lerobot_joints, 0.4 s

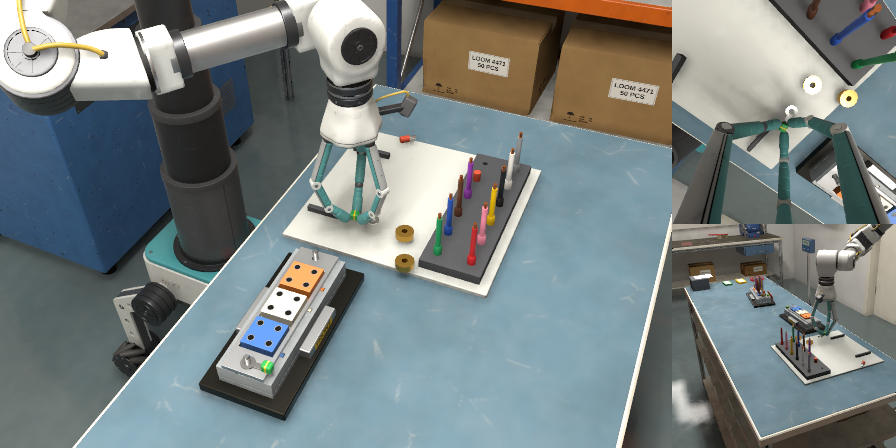R joints 29 40 -53 107 46 -93 127, 487 -219 40, 0 0 -100, 23 -97 0, 11, tips 0 -11 199, 11 6 200, -11 7 199. Torso joints 511. Base. Camera 868 -935 754, -37 64 -67, 89 46 -5
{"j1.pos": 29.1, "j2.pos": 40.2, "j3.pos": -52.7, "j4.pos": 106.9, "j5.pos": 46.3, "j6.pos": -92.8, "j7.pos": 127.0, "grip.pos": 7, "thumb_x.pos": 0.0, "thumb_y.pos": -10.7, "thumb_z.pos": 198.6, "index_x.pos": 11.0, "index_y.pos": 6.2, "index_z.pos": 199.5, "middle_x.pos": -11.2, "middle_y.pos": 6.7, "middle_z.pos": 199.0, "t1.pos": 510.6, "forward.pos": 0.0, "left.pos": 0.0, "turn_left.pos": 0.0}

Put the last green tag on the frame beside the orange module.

{"j1.pos": 36.6, "j2.pos": 47.5, "j3.pos": -59.8, "j4.pos": 108.5, "j5.pos": 54.4, "j6.pos": -88.3, "j7.pos": 79.9, "grip.pos": 0, "thumb_x.pos": 0.0, "thumb_y.pos": -3.5, "thumb_z.pos": 196.1, "index_x.pos": 0.5, "index_y.pos": 0.2, "index_z.pos": 195.5, "middle_x.pos": -1.3, "middle_y.pos": 0.6, "middle_z.pos": 195.2, "t1.pos": 511.4, "forward.pos": 0.0, "left.pos": 0.0, "turn_left.pos": 0.0}
